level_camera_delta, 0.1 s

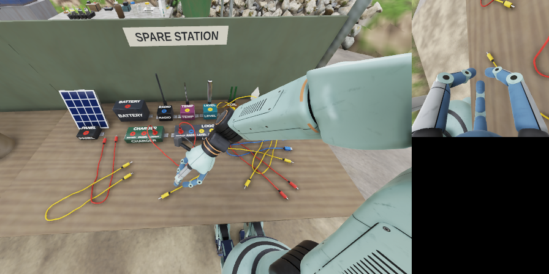R -84 463 151, -62 69 -38, 42 70 57, 21, tips 0 -18 147, 16 9 147, -16 9 146. Base. Head -3 54. Camera 582, 0 81 58, 100 0 0

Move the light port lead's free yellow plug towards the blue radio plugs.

R553476513508486500499t500500499i500500500m500500500 B500500500 E500499
